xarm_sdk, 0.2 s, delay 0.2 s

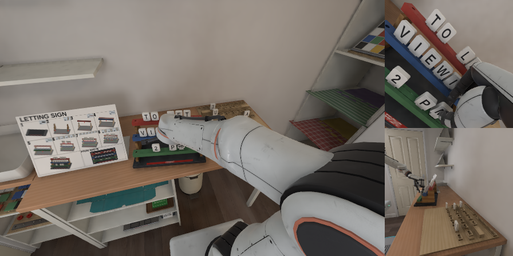R 539 69 126, 10 -21 -97, 99 -11 13, 0, tips 22 51 176, 23 81 178, 9 64 91, -14 60 81, -31 59 74. Base. Camera 22 137 677, 73 -18 -66, -23 -97 0
arm.set_servo_cartesian([538.9, 69.1, 126.3, 172.5, 11.0, 82.3])
arm.set_gripper_position(0)
arm.move_thumb(21.8, 51.4, 176.2)
arm.move_index(22.6, 80.6, 178.3)
arm.move_middle(9.0, 63.6, 91.5)
arm.move_ring(-14.5, 59.6, 81.5)
arm.move_little(-31.0, 58.7, 73.8)
base.move(0.0, 0.0, 0.0)

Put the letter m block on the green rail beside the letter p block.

arm.set_servo_cartesian([539.0, 69.7, 116.0, 172.6, 11.0, 82.3])
arm.move_thumb(22.7, 57.7, 174.4)
arm.move_index(23.2, 75.7, 176.9)
arm.move_middle(9.0, 63.6, 91.3)
arm.move_ring(-14.3, 59.2, 81.7)
arm.move_little(-30.2, 58.3, 73.9)
base.move(0.1, -0.1, 0.0)
